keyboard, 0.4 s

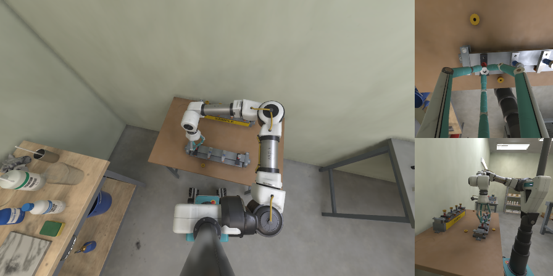R -78 920 363, 2 100 -4, 69 -4 -72, 16, tips 0 -12 199, 13 8 199, -14 8 199. Base. Camera 1026, 0 91 41, 100 0 0

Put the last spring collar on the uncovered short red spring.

> f6 x15 middle 1 0 -1
